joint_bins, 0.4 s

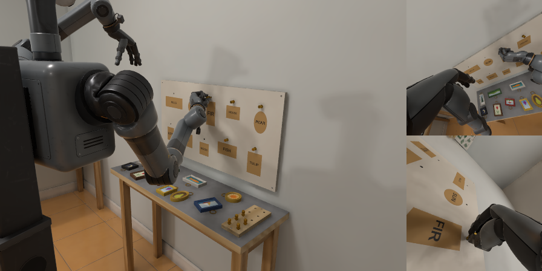R joints 31 -2 -10 76 -34 6 -37, 771 -66 425, 96 -21 15, 15 93 35, 0, tips 17 40 123, 24 53 123, 6 58 125, -14 43 56. L joints 85 77 -39 103 -96 98 -135, 500 168 586, 0 0 -100, -100 0 0, 96, tips 17 13 122, 29 -106 123, 6 -107 125, -18 -107 121. Torso joints 688. Base. Camera -380 -667 596, 85 45 -26, 48 -88 2

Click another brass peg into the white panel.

124 128 126 133 127 126 129 0 129 134 123 128 125 127 128 126 126 128 128 128 128 128 128 129 128 129 129 255 128 128 128 128 128 128 128 128 128 128 128 128 128 128 128 128
